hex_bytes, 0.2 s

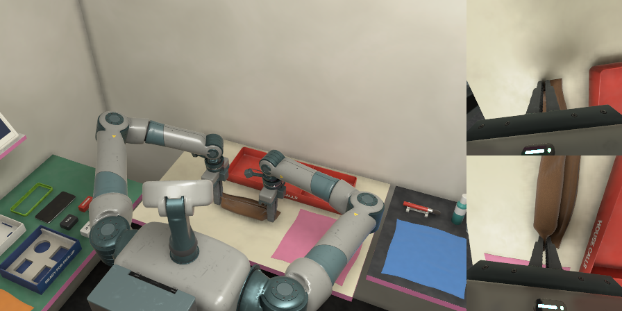R 84 1315 1201, 0 100 0, 44 0 90, 7. L -112 1315 1296, 1 100 0, 44 0 90, 8. Base. Camera 1329, -3 65 76, 100 4 0

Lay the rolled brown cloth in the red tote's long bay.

8048516AC800800800F247F68526AA811819800EFD800800800
